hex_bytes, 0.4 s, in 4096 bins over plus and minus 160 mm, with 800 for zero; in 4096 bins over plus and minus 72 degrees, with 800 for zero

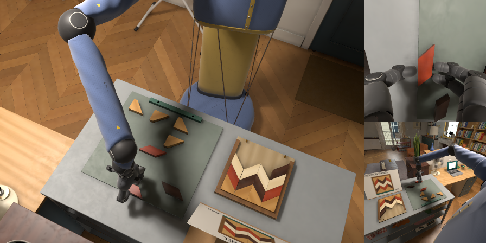R -186 1371 445, 0 100 -1, 42 1 91, 35, tips 0 -30 159, 15 28 161, -15 28 160. Camera 1411, 1 88 48, 100 -2 0

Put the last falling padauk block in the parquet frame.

7FD7FA8838037F580EC4D800800800800800800800800800
